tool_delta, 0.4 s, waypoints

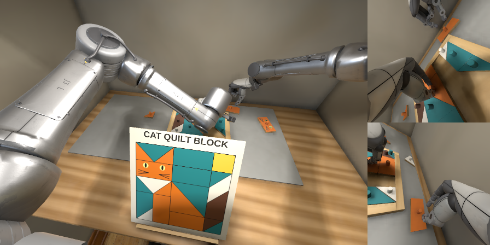R 256 480 625, 0 100 0, -65 0 76, 11, tips 15 31 134, 16 70 136, 7 46 80, -11 43 71. L 63 493 502, -37 93 6, -18 -1 -98, 4, tips 16 -35 135, 17 -62 136, 7 -49 68, -11 -47 60. Base. Camera 543, 0 71 70, 100 0 0

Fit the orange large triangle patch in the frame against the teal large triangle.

R500500500500500500499t500500500i500500500m500500500r500500499 L489500483501502501509t500504500i499490500m500501507r500501506 B500500500
